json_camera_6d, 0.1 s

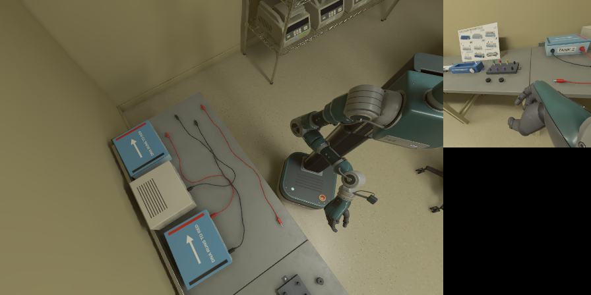R 508 343 907, 34 86 39, -91 41 -11, 17, tips 15 24 125, 15 69 125, 7 43 74, -10 40 66, -21 39 59. Base. Camera 1077, -5 -38 -92
{"arm": {"position": [0.508, 0.343, 0.907], "rotation": [0.255, 0.317, -0.914, -0.906, 0.408, -0.111], "gripper": 0.017, "thumb": [0.015, 0.024, 0.125], "index": [0.015, 0.069, 0.125], "middle": [0.007, 0.043, 0.074], "ring": [-0.010, 0.040, 0.066], "little": [-0.021, 0.039, 0.059]}, "base": [0.000, 0.000, 0.000]}

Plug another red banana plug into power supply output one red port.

{"arm": {"position": [0.506, 0.342, 0.907], "rotation": [0.253, 0.316, -0.914, -0.906, 0.409, -0.110], "gripper": 0.017, "thumb": [0.015, 0.024, 0.125], "index": [0.014, 0.069, 0.125], "middle": [0.007, 0.043, 0.075], "ring": [-0.010, 0.040, 0.065], "little": [-0.021, 0.040, 0.059]}, "base": [-0.001, -0.035, -0.002]}
